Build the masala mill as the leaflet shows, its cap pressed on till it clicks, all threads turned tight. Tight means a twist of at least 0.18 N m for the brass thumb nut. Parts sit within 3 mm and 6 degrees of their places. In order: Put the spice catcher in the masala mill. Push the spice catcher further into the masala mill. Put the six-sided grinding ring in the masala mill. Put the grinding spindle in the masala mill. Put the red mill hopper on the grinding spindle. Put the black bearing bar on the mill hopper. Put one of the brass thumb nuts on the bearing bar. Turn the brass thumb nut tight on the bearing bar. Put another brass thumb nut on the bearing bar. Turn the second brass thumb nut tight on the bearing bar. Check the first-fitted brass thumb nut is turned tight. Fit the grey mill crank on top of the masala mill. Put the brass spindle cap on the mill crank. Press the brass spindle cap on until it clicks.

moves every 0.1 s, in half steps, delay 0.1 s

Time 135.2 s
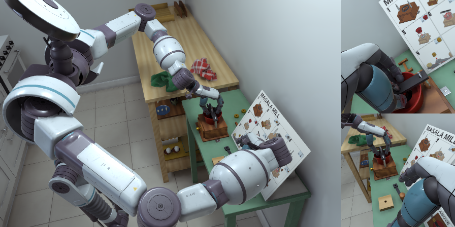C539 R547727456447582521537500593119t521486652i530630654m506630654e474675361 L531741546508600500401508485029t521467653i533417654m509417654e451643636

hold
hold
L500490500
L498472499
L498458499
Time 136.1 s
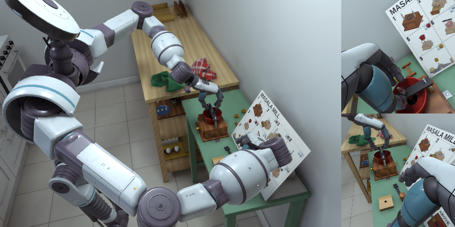C539 R547727456447582521537500593119t521486652i530630654m506630654e474675361 L530732546508600500401508485031t521468653i533417654m509416654e448640638

hold
hold
L504472501t500503500i500496500m500497500e497482501
L510446507500502500500e487470507
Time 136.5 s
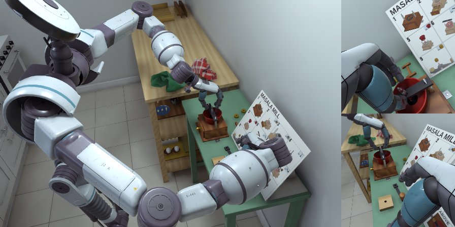C539 R547727456447582521537500593119t521486652i530630654m506630654e474675361 L530732546507600500401507485031t521468653i533417654m509416654e448640638

L538438526499510502500m500497500
L565456547501518504500
L587478565501524504500
L596498570499526504500e492486504
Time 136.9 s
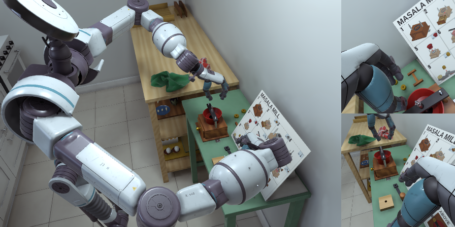C539 R547727456447582521537500593119t521486652i530630654m506630654e474675361 L539721552506600500400506493038t521471653i533413654m509413654e445634640

L592526566499526504500e508492496
L584552560499528504500e523502488
L565580546499528502500e533514483
L549600536499526502500e538522478
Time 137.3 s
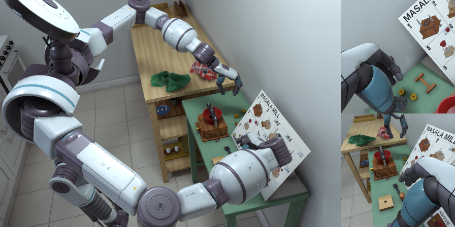C539 R547727456447582521537500593119t521486652i530630654m506630654e474675361 L557728565502600499401502513038t521471653i533413654m509413654e446633639

L538610526501524503500e544526472
L534606525501522503500e546526468
L526590518499518502500
L519568514500512500500
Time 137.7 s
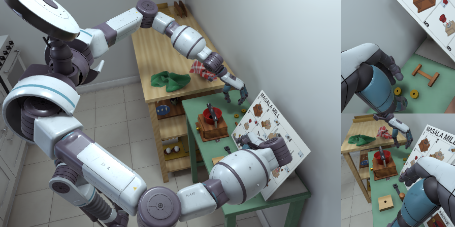C539 R547727456447582521537500593119t521486652i530630654m506630654e474675361 L565749570500600499404500529038t521471653i533413654m509413654e455637633

L508536507500506500500e511522493
L501514503
hold
L500498500501500498500
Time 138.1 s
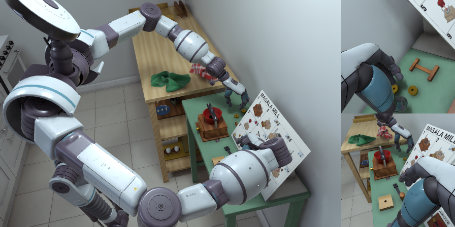C539 R547727456447582521537500593119t521486652i530630654m506630654e474676361 L566756572499600499405500533038t521471653i533413654m509413654e459641631

L500500500
hold
hold
hold
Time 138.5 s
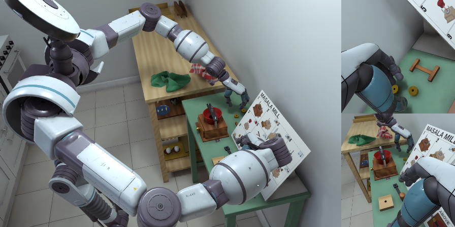C539 R547727456447582521537500593119t521486652i530630654m506630654e474676361 L566755572500600499405500533038t521471653i533413654m509413654e458641631

L500518492
L501538484
L501556477
L505556478500502500500
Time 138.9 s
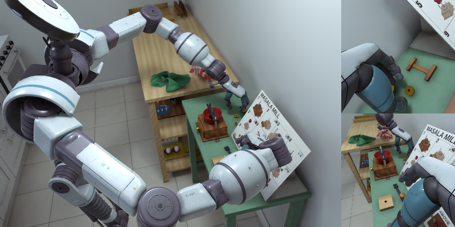C539 R547727456447582521537500593119t521486652i530630654m506630654e474675361 L566760570500600499405500533038t521471653i533413654m509413654e460643630

L502552486
L500542494e513520485
L500524500
hold
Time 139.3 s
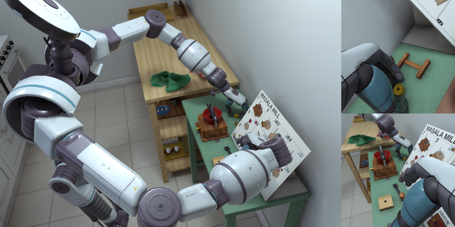C539 R547727456447582521537500593119t521486652i530630654m506630654e474675361 L567770567499600499406500533038t521471653i533413654m509413654e464649626

L500502500
hold
Lt501499500i500501500m500502500
Lt501495500i500504500m500505500
L499500502t501492500i500508500m500508500
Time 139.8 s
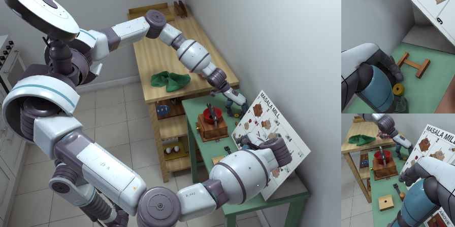C539 R547727456447582521537500593119t521486652i530630654m506630654e474675361 L567770567500600499406500533037t520471653i533413654m509413654e464649626

Lt501489500i500510500m500510500
Lt500490500i500510500m500505500
Lt500497500i500504500m500505500
Lt500497499m500503499
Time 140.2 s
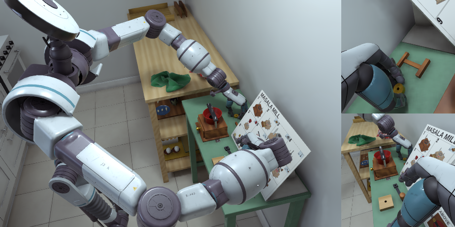C539 R547727456447582521537500593119t521486652i530630654m506630654e474675361 L567770567500600499406500533021t521463653i533423655m509422655e464649626

Lt502487496i499505498m499508497
Lt503477492i498510496m499511495
Lt503474491i498511496m499512494
Lt503475491i498512496m499513494
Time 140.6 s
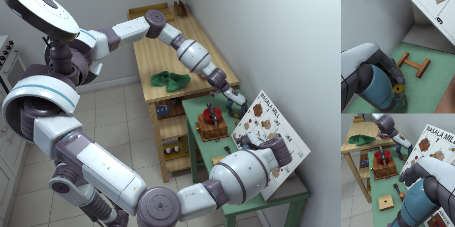C539 R547727456447582521537500593119t521486652i530630654m506630654e474675361 L567770567500600499406500533017t522461653i533424654m509423655e464649626

hold
L500496500t502476492
L497474497
L494444494500502500500
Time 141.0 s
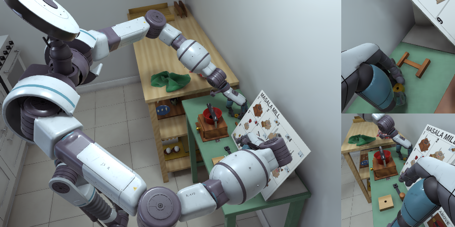C539 R547727456447582521537500593119t521486652i530630654m506630654e474675361 L567770567500600499406500533016t522460652i533424654m508424654e464649626

L486414485500506500500e481450521
L476400476499508502500e476442524
L472392470499510502500e471444525
L472390468499510502500e468448523
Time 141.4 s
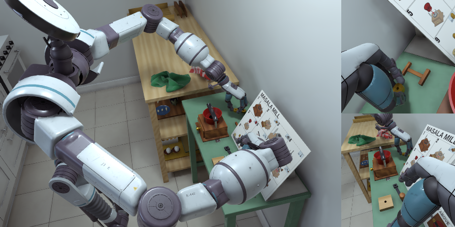C539 R547727456447582521537500593119t521486652i530630654m506630654e474675361 L564755565500600499407500537016t522460652i533424654m508424654e460641630

L469392465499510502500e468452522
L461400458499510502500e471458518
L446420445499510502500e474468517
L436440430499512502500e479478512
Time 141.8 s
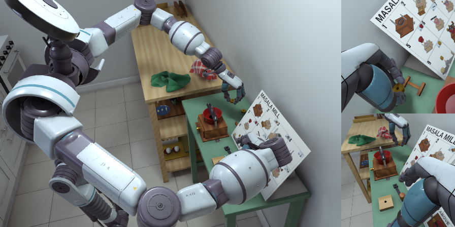C539 R547727456447582521537500593119t521486652i530630654m506630654e474675361 L558734558500600499410501543016t522460652i533424654m508424654e453632635

L426466420499512502500e490490505
L422486415499510502500e500498500
L423508417499510502500e508508496
L431524426499510502500e513514492
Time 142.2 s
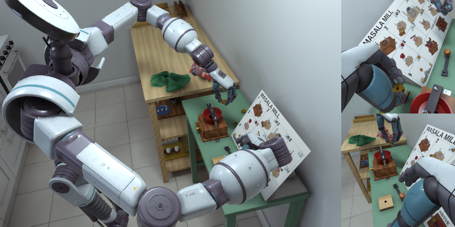C539 R547727456447582521537500593119t521486652i530630654m506630654e474675361 L543725543500600499413500550016t522460652i533424654m508424654e450629636

L455536448
L475544473499504502500
L490534493t501476492m500513495
L498512499
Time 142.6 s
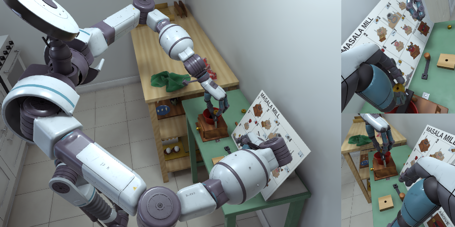C539 R547727456447582521537500593119t521486652i530630654m506630654e474675361 L533731531499600499416500554016t522460652i533424654m508424654e453633635

hold
hold
L498502499499500496500
L499502497500500494500
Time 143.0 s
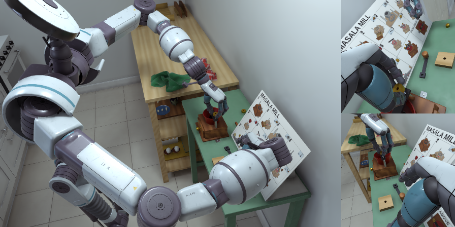C539 R547727456447582521537500593119t521486652i530630654m506630654e474675361 L533733531499600499416500554016t521461652i533424654m509423655e453633635

L498502499500500494500
L500500500
L500506500
L500514500
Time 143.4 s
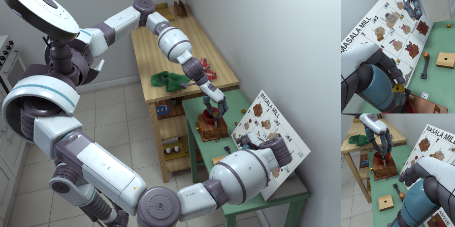C539 R547727456447582521537500593119t521486652i530630654m506630654e474675361 L533733531503600499416503554016t521461652i533424654m509423655e452635635

L500520500
L500520500
L500512500
hold
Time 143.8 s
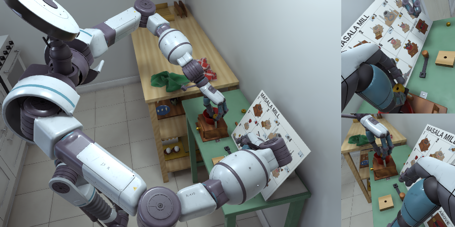C539 R547727456447582521537500593119t521486652i530630654m506630654e474675361 L533736531503600499416503554016t521461653i533425654m509423655e453637635

hold
hold
L502502501500514500500t502477493m499512495
L502502501502530501500t502480494i499509497m500511495
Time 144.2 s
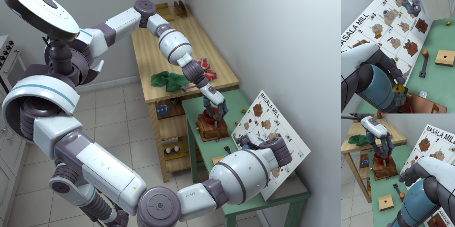C539 R547727456447582521537500593119t521486652i530630654m506630654e474675361 L533737531503600499416503554016t521461653i533425654m509423655e453637635

L502502501502540501500t501482495m500510496e513470492
L503502499502546501500t501484495i499508498m500509496e516472490
L502502501500546500500t501484495i498507498
L504500501500544500500t501485496i498506498e514486488
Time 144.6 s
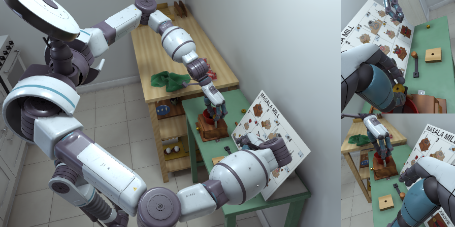C539 R547727456447582521537500593119t521486652i530630654m506630654e474676361 L533737531503600499435502576017t521462653i534425654m509424654e455632634

L504502499502544501500m500508497e508516494
L504502499502546501500
L503502499499552502500t500485496m500507497e508550496
L503502499501562503500i499506498e511558493
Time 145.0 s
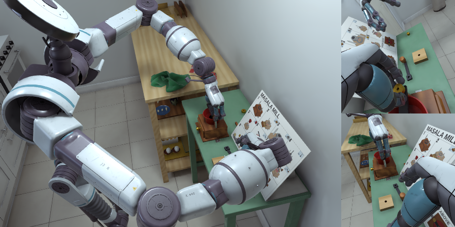C539 R547727456447582521537500593119t521486652i530630654m506630654e474675361 L533737531503600500462502592017t522462653i533425654m509424654e456633632

L503502499502572501500
L503502499502584501500
L503502499502594501500e560528449
L503502497502604501500
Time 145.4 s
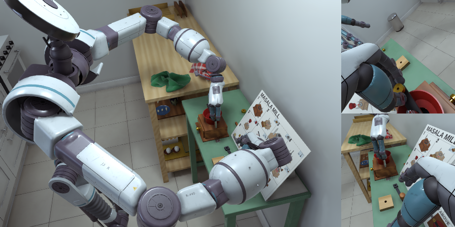C539 R547727456447582521537500593119t521486652i530630654m506630654e474675361 L533737531503600499514501599018t522462653i534425654m510424654e461644629

L503502497504610501500e581510422
L501502496506612502500
L501502496506612500500e577496413
L501502496506612500500
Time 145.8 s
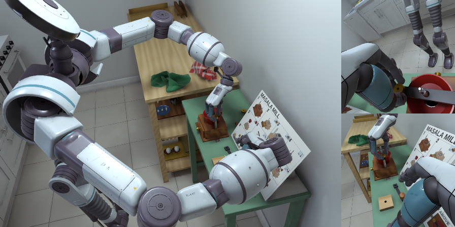C539 R547727456447582521537500593119t521486652i530630654m506630654e474675361 L533737532503600498578499563018t522462653i534425654m510424654e475646616

L501500498506612500500e564480417
L501502498508612500500e556470421
L501500496508610500500e546466433
L499500497506594500500
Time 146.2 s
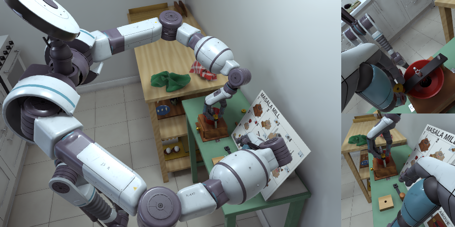C539 R547727456447582521537500593119t521486652i530630654m506630654e474675361 L533737531503600497599497490017t522462653i534425654m510424654e487643601

L499502497504574499500e521482467
L499500497504544499500
hold
hold
